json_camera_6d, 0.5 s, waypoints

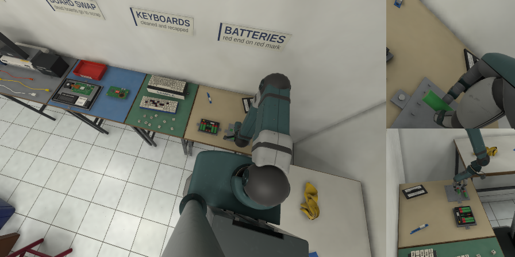R 290 12 1058, 4 26 96, 28 -93 24, 5, tips 15 32 124, 16 58 125, 7 45 63. Camera 1040, 0 -37 -93
{"arm": {"position": [0.290, 0.012, 1.058], "rotation": [-0.960, -0.257, 0.107, 0.276, -0.930, 0.243], "gripper": 0.005, "thumb": [0.015, 0.032, 0.124], "index": [0.016, 0.058, 0.125], "middle": [0.007, 0.045, 0.063]}}

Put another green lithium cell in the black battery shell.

{"arm": {"position": [0.220, -0.004, 1.057], "rotation": [-0.638, -0.770, -0.006, 0.650, -0.542, 0.532], "gripper": 0.000, "thumb": [0.016, 0.043, 0.120], "index": [0.018, 0.046, 0.121], "middle": [0.007, 0.045, 0.063]}}
